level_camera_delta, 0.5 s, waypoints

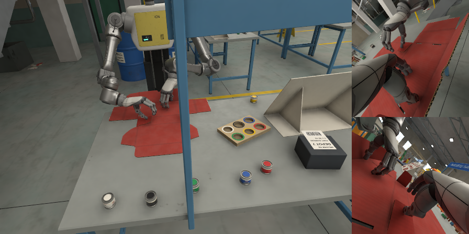R -182 565 932, 53 84 -15, 85 -53 -2, 42, tips 14 22 134, 25 80 135, 6 81 135, -11 81 131. L -95 588 1097, -1 100 7, 47 -5 88, 64, tips 12 -11 134, 24 -91 135, 7 -91 135, -12 -91 131. Base. Camera 1409, -4 54 84, 100 8 0

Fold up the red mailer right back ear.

R488488500506496512491t501504500i500495500m500495500r500495500 L500489496503514500512t499508500i500492500m501493502r500492500 B500500500
